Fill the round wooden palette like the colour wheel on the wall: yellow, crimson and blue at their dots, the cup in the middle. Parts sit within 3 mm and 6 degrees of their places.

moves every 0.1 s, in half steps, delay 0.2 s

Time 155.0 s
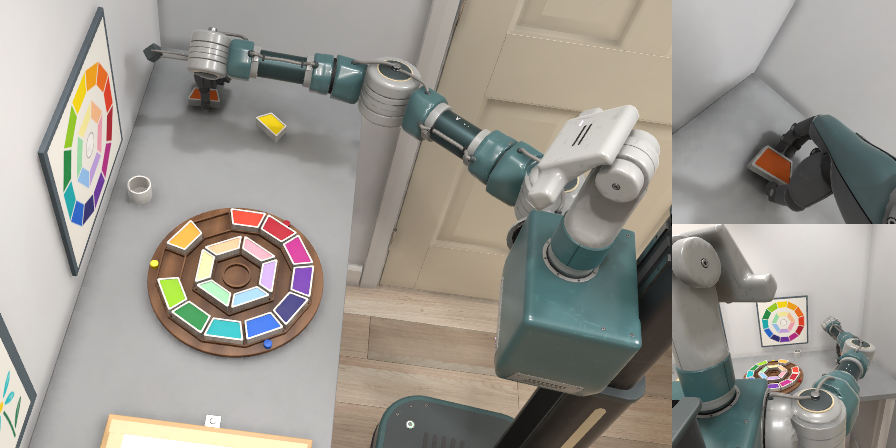C552 R470790546500600500501500600037t515520625i524571626m506571625r490540566l479539560e554744509

Rt500502500i500499500m500495500
Rt500504499i500497499m500499499
Rt500511497i499494498m500497498r500500498l500501498
Rt501518496i499491498m499494497r500500497l501500497
Rt501518496m499492498r500500497l501501497
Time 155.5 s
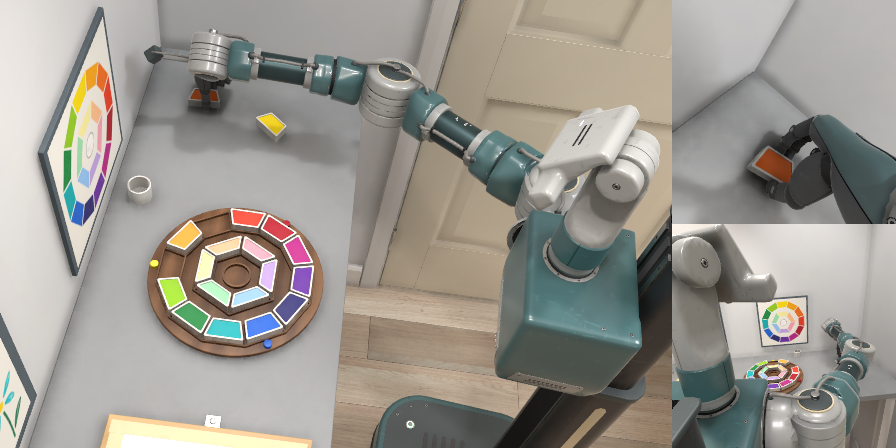C552 R470790546500600500501500600032t515521625i524568625m507568625r490540566l479539559e554744509

Rt502518496i499491498r500500497l501501497
R502490496r500500497
R503480493500496500500m500492497r500500497l500500498
R504460483500482500500r500500497l500500498
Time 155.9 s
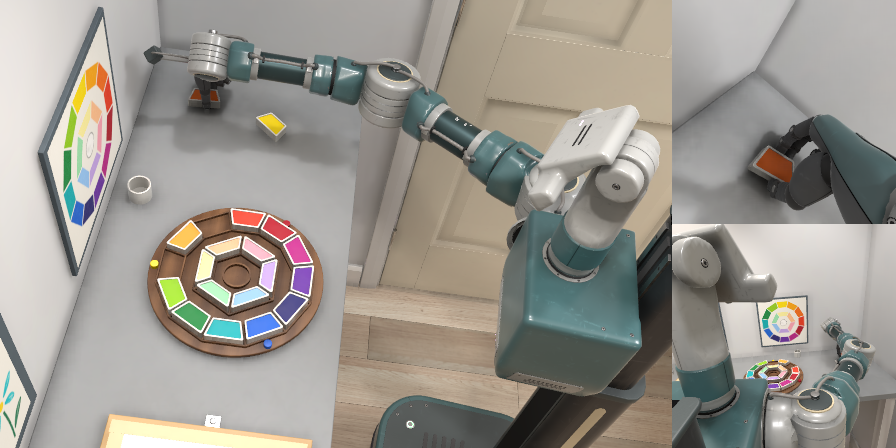C552 R470790546500600500501500600030t515523624i524567626m506568625r490540562l479540555e554744509

R507446470500464500500e534478535
R509444447500436500500r500501498l500501498
R511456429500414500500
R512472419498400501500
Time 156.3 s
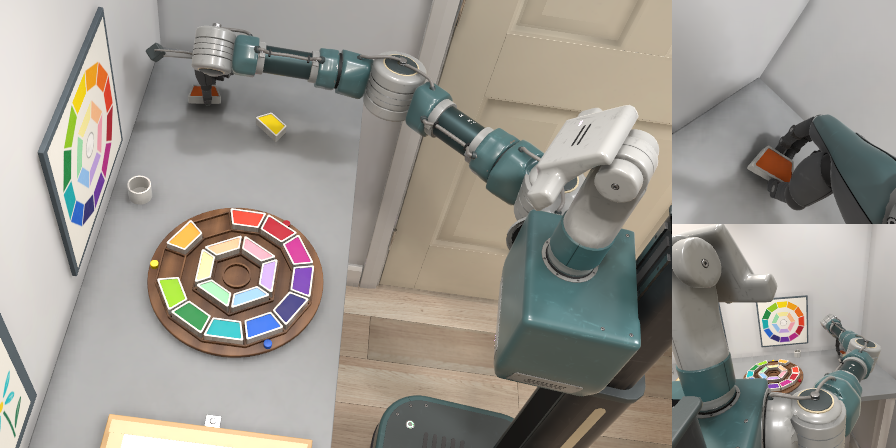C552 R471782542500600500483500599030t515523624i524567626m506568625r490540559l479540553e561741516

R511488414498396501500r499501499l500501499
R510496412498394501500e555506534
R510498412498392501500
R510498412498392501500r500501499
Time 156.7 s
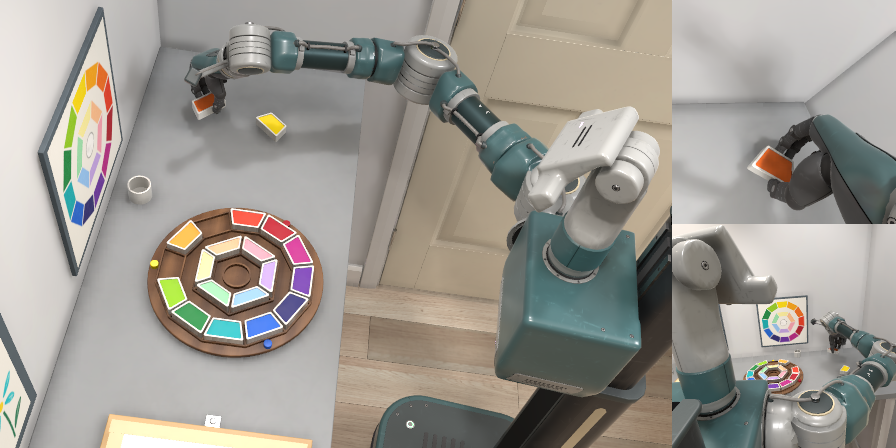C552 R473778526501600500424500565030t515523624i524567626m506568625r490541557l478542552e574742525

R510498412498394501500
R508498414499394503500
R508498414498392501500
R508498414498392501500e459512477
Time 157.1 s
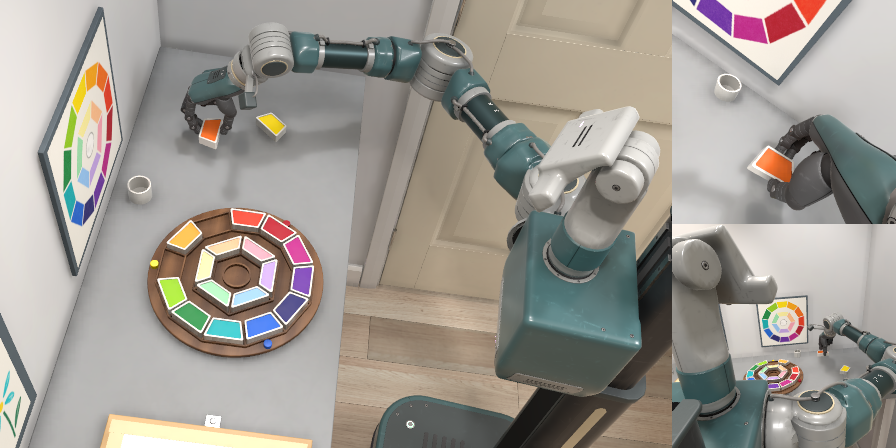C552 R475778508501600500400501495030t515523624i524567626m506568625r490542556l478542551e578744527

R508498414498392501500e445510466
R508498414498394501500e433510455
R508498414498394501500e420508442
R510498415500392500500e414500429
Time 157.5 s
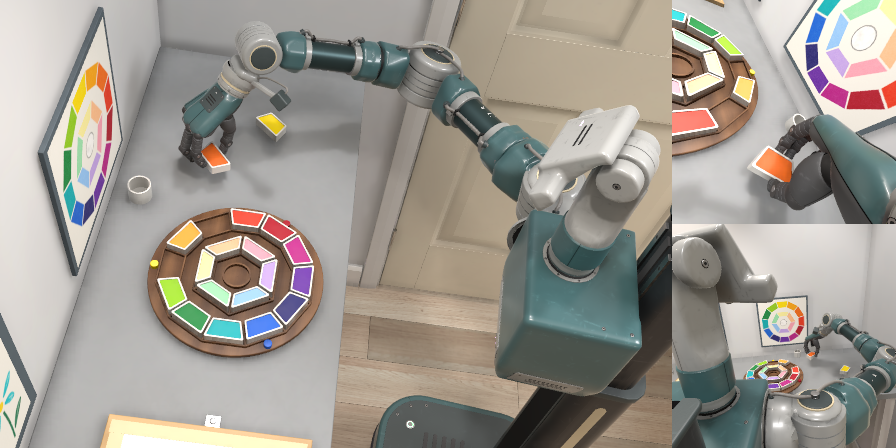C552 R476778491500600501431501428030t515523624i524567626m506568625r490542556l478542551e568746521

R510500415500394500500e413488420
R509504418500400500500
R508508428500410500500
R507510445500432500500
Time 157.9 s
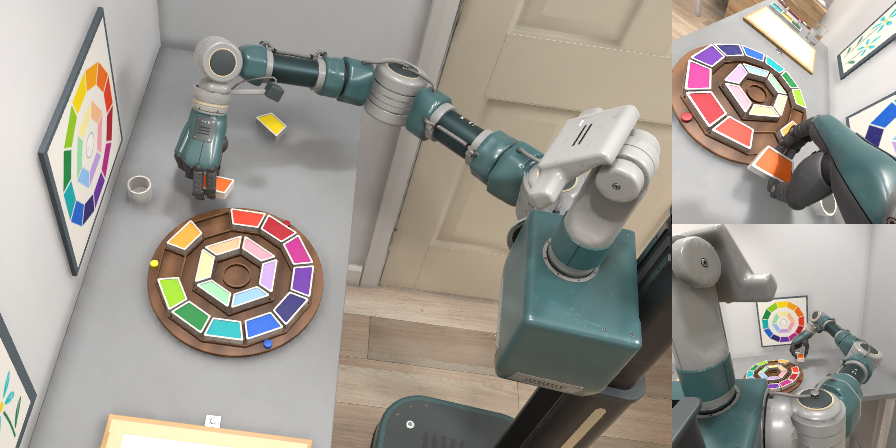C552 R478778474500600500498500400030t515523624i524567626m506568625r490542556l478542551e551745506

R506508465500456500500
R505506485500480500500
R503502493500494500500
hold
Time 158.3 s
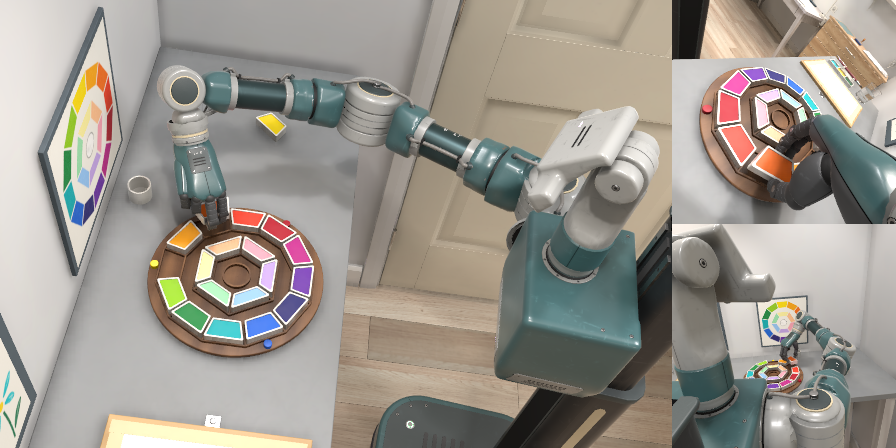C552 R479780464500600500541500409030t515523624i524567626m506568625r490542556l478542551e544744495

hold
R502508499500502500500
R503520498500504500500
R503528498
